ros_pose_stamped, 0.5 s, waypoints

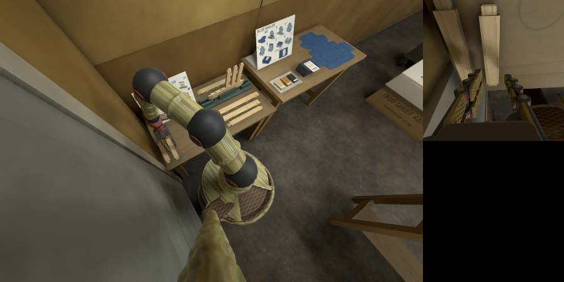R 489 150 75, -42 6 -91, -15 -99 1, 43. Base. Camera 25 157 1040, 30 -25 -92, -63 -77 1
pose: {position: {x: 0.4886, y: 0.1496, z: 0.0747}, orientation: {x: -0.974, y: 0.073, z: 0.214, w: 0.013}}
gripper: {position: 0.0433}
base: {forward: 0.0000, left: 0.0000, turn_left: 0.000}

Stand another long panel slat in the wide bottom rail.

pose: {position: {x: 0.4870, y: 0.1522, z: 0.0262}, orientation: {x: -0.974, y: 0.074, z: 0.214, w: 0.017}}
